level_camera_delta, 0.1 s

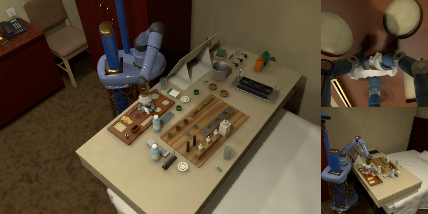R -165 1431 1274, 1 100 1, 11 1 -99, 29, tips 0 -23 146, 19 11 146, -19 12 146. Base. Camera 2332, -4 74 67, 100 5 0

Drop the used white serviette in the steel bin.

R500500500500500500492t500504500i496497500m504497500 B500500500
